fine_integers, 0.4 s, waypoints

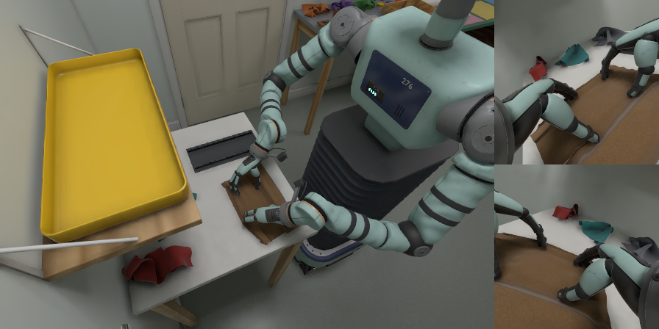R 485 -35 14, 8 43 -90, 99 -11 4, 56, tips 13 6 105, 17 72 106, 4 77 105. L 485 59 15, -6 -44 -90, -98 18 -3, 76, tips 12 5 105, 17 -83 105, 3 -84 105. Base. Camera 673 336 709, -26 -53 -80, -91 40 3
48546,-3539,1437,-20924,-18903,-5200,5635,1287,574,10475,1725,7212,10557,372,7725,10464,48485,5906,1495,17651,-21429,4421,7625,1248,526,10471,1730,-8291,10511,341,-8427,10526,0,0,0

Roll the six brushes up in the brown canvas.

48580,-3492,1111,-21053,-18700,-5093,4851,1332,924,10467,1733,6912,10557,380,7151,10563,48577,5881,1061,17495,-21365,4122,7678,1252,551,10453,1771,-8239,10513,153,-8584,10534,-44,-1,1
